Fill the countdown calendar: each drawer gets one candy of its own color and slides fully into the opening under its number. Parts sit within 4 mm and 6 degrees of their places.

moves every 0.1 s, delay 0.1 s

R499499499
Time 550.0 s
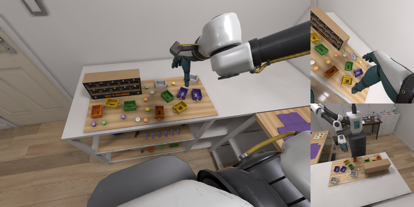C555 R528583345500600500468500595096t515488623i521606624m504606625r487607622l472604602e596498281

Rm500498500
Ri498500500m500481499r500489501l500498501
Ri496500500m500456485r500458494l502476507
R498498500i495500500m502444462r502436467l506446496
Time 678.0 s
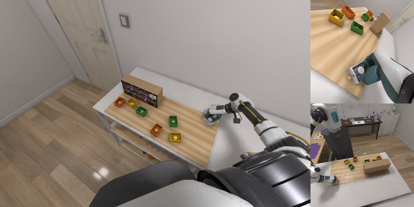C552 R593678355500600500409500541010t516529624i516566625m506543567r490542559l478540554e604600275

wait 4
R499498499
hold
hold
Rt500503499i500498499
Rt500501500i500499500
Rt500498500i500502500
Rt500495500i500504500
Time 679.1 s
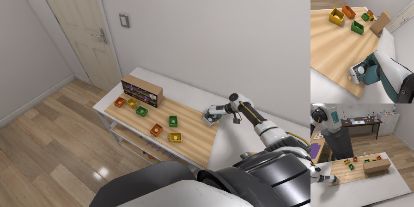C552 R593678355501600500409501541011t515529624i515567625m506543567r490542559l478540554e604599274

hold
Rt500496500
hold
Rt500498500
R499495499t500498500
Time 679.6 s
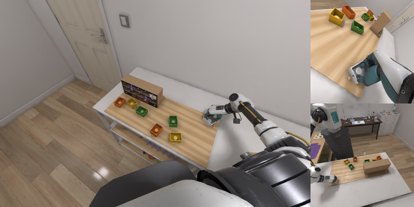C552 R593678355501600500409501541017t515524624i515570625m506543567r490542559l478540554e604599275

R499491499
R499486500m500500502r500499501l500500501
R499483499m500500504r500498503l500500503
R499485500m500500506r500499505
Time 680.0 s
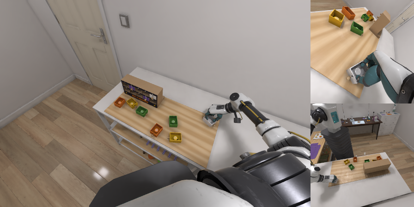C552 R593675355501600500409501541019t515523624i515570625m506543567r490542559l478540554e606598274

R499491499l500500503
Rr500501503
Rm500500502r500500502l500500502
Rl501500501
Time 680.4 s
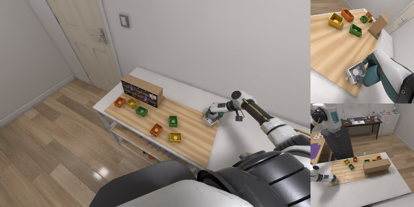C552 R593672355501600500409501541019t515523624i515571625m506543573r490541564l478540557e608594274

R499498499500499500500t500493500i500507500
R500497498502495500500t500485500i500516500r500500501l501499501
R502496495505489500500
R504494493508481501500
R505493491510476501500
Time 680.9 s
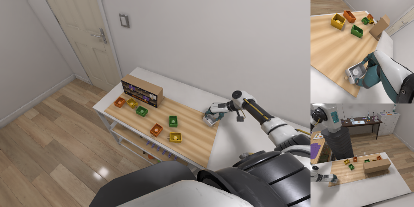C552 R593671354500600503406500535037t515511624i515584625m506543574r490541566l479539559e609594274

R505493490513473502500
R505494489515472503500
R504495489517471504500
R504497490519472504500
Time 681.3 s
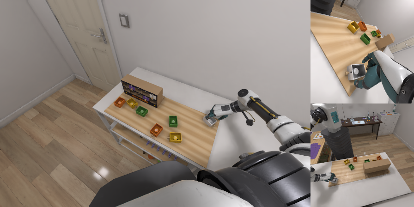C552 R595669352495598518400494502042t515507624i515586625m506543574r490541566l479539559e610590274

R503499491521474505500
R503500493522476505500
R502502494522479505500
R501505495521482504500
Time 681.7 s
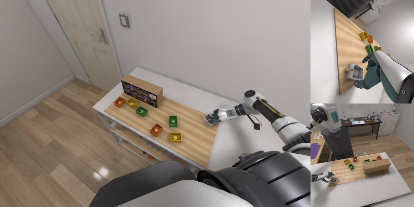C552 R596669349479590539406493466042t515507624i515586625m506543574r490541566l479539559e611589274

R500508496517487503500
R499508498513491502500
R498505499508495501500
hold
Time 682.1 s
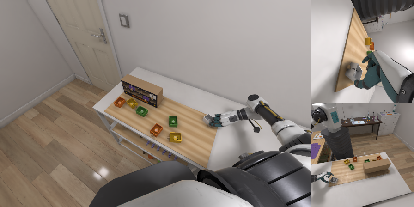C552 R596672349466577554415499448042t515507624i515586625m506543574r490541566l479539559e610592274

hold
hold
R500507499499499500500
R500515500499498500500
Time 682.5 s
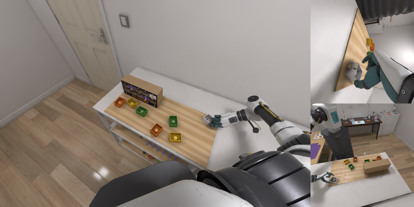C552 R596672349465576555416501446042t515507624i515586625m506543574r490541566l479539559e609593274

R499517500
R498511501500499500500
R498505500
hold
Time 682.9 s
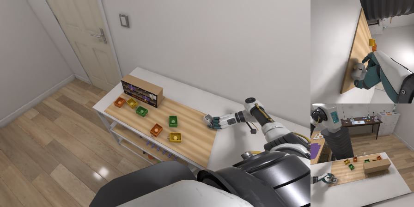C552 R597678349464576554417500444042t515507624i515586625m506543574r490541566l479539559e604598277

hold
hold
Rt500513500i500487500
hold
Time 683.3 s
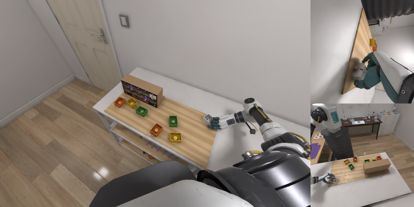C552 R597679349463576554417500444042t515508624i515586625m506543574r490541566l479539559e603599278

Rt500512500i500488500
Rt500499500i500498500
Rt501505499i501493499m500500499r500500499l500500499
Rt501511498i501488498m500500497r500500497l500500497
R499494499t501514498i501487498l501500497
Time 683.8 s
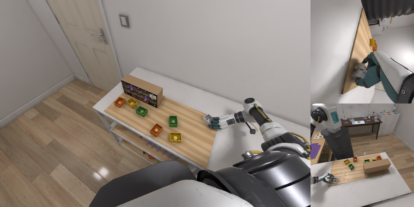C552 R597679349464576554417500444031t515514624i515578625m506543574r490541566l479539559e603599278

R499486499t500516498i501485498m500500497r500500497
R501478503501500501500m500500497r500500497l501501498
R504472510503500502500m500500497l501501498
R507472515504500502500t501515498m500500497r500500497l500500498
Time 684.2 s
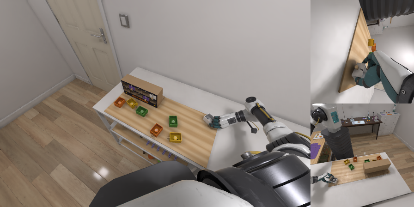C552 R597675349463576554417500444029t515516624i515577625m507543570r490540562l479539556e606596276

R508477516m500500497r500500497l500500498
R505485511501500501500
R502492505m500500497r500501497l500501498
hold
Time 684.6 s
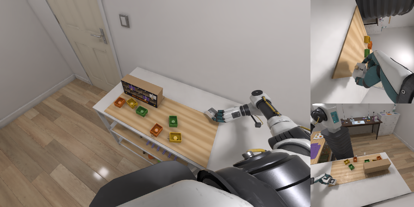C552 R600667355462573557417500444029t515516624i515577625m507543566r490540559l479540553e606593280

hold
Rm500501498r500501499l500501499
hold
hold
Rm500501500r500501499
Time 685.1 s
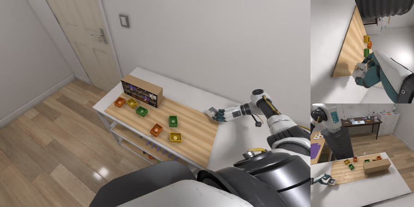C552 R600667355462573557417500444030t515516624i515577625m507545563r490542556l478542551e606593281

R498498499
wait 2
B501503503
B505513512
R497497499 B510528524
B514543535
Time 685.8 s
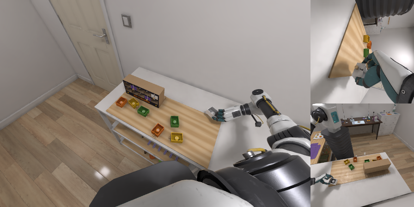C552 R599667356461572557417499444030t515516624i515577625m507545563r490543556l478542551e605593280

B517553542
B519557546
R498496497 B518554545
B516548540
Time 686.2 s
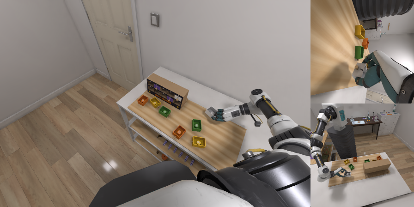C552 R599666355462573557417500444030t515516624i515577625m507545563r490543556l478542551e611593277

B513538532
B508523520
hold
R503500499
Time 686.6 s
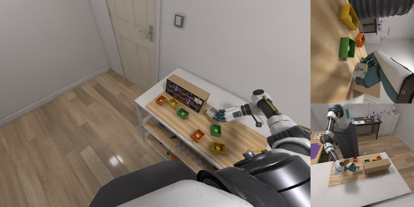C552 R602666355462573557417500444030t515516624i515577625m507545563r490543556l478542551e609593280

hold
hold
R494496500
hold
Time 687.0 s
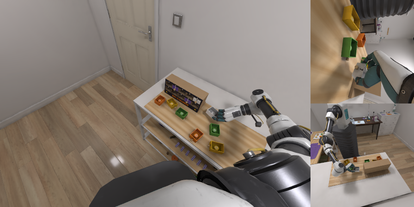C552 R599667355461573557417499444030t515516624i515577625m507545563r490543556l478542551e604594281

hold
hold
hold
R489499496500496500500
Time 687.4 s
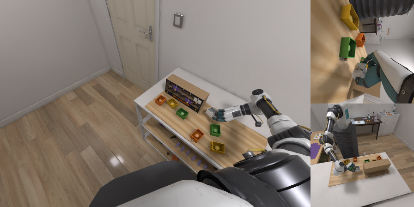C552 R600666355462573557417500444030t515516624i515577625m507545563r490543556l478542551e606593281

R476500494500493501500
R460500492500490501500
R450500494500490501500
R441499502501495501500
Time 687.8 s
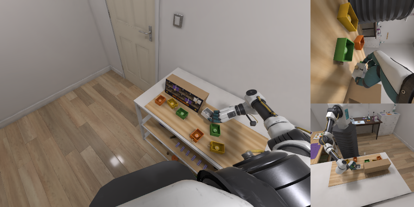C552 R590667353456572553423499437030t515516624i515577625m507545563r490543556l478542551e606595279

R437498512501503501500
R436497522501512501500
R438497528500518501500
R442498531500523501500t500515498
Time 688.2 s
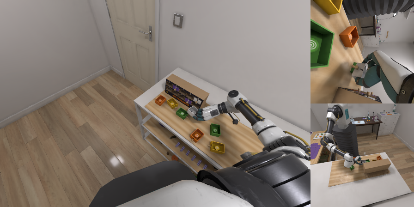C552 R567667359458572556419499441030t515516624i515577625m507545563r490543556l478542551e604600275

R446498533501526500500
R452499531501527500500
R458498530501527500500
R464499527501527500500
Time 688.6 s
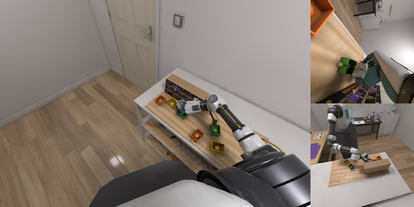C552 R548667371478571567404498471030t514516624i515577625m507545563r490543556l478542551e594612272

R468499525501527500500
R472500522501527500500
R475500519500527499500
R477499518500527499500
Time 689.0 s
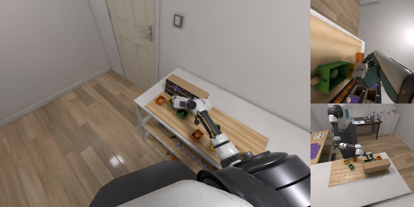C552 R537667381502571571400498505030t514516624i515577625m507545563r490543556l478542551e576625270

R478500516499527499500
R480500516499527499500
R481501516499527499500
R483501516499526499500
